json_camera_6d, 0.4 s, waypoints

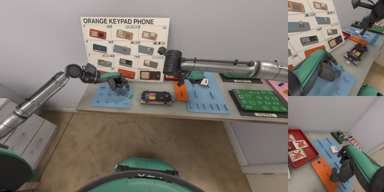R 212 -68 503, 19 47 86, 89 -45 5, 25, tips 17 20 106, 16 76 108, 6 43 74, -10 40 65, -21 39 59. L -93 -24 511, 52 72 46, -53 69 -49, 10, tips 15 -29 124, 15 -64 125, 6 -44 74, -10 -40 66, -21 -39 60. Base. Head 5 46. Camera 429, -1 -59 -80
{"right": {"position": [0.212, -0.068, 0.503], "rotation": [-0.408, -0.761, 0.504, 0.893, -0.447, 0.048], "gripper": 0.025, "thumb": [0.017, 0.020, 0.106], "index": [0.016, 0.076, 0.108], "middle": [0.006, 0.043, 0.074], "ring": [-0.010, 0.040, 0.065], "little": [-0.021, 0.039, 0.059]}, "left": {"position": [-0.093, -0.024, 0.511], "rotation": [0.674, -0.014, -0.739, -0.526, 0.693, -0.493], "gripper": 0.010, "thumb": [0.015, -0.029, 0.124], "index": [0.015, -0.064, 0.125], "middle": [0.006, -0.044, 0.074], "ring": [-0.010, -0.040, 0.066], "little": [-0.021, -0.039, 0.060]}, "base": [0.000, 0.000, 0.000], "head": [0.084, 0.804]}

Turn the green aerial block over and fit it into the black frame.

{"right": {"position": [0.273, -0.090, 0.520], "rotation": [0.030, -0.848, 0.529, 0.980, -0.080, -0.184], "gripper": 0.027, "thumb": [0.016, 0.017, 0.106], "index": [0.016, 0.077, 0.107], "middle": [0.006, 0.043, 0.075], "ring": [-0.010, 0.040, 0.066], "little": [-0.021, 0.039, 0.060]}, "left": {"position": [-0.094, -0.025, 0.510], "rotation": [0.676, -0.013, -0.737, -0.524, 0.694, -0.494], "gripper": 0.010, "thumb": [0.015, -0.028, 0.124], "index": [0.015, -0.065, 0.125], "middle": [0.006, -0.044, 0.073], "ring": [-0.010, -0.041, 0.065], "little": [-0.021, -0.039, 0.060]}, "base": [0.000, 0.000, 0.000], "head": [0.084, 0.804]}
